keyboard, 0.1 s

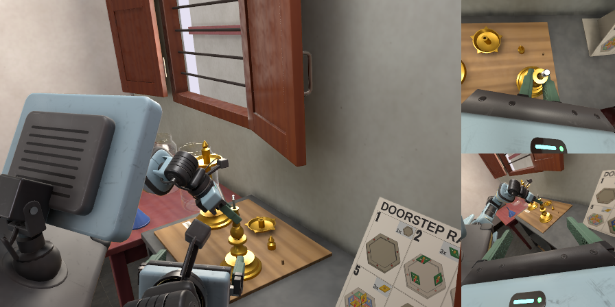R -81 357 524, 8 28 96, 99 11 -12, 110. L -38 539 989, 60 79 12, 19 0 -98, 18. Base. Camera 718, -3 34 94, 100 9 0

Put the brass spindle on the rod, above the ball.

L> f1 x10
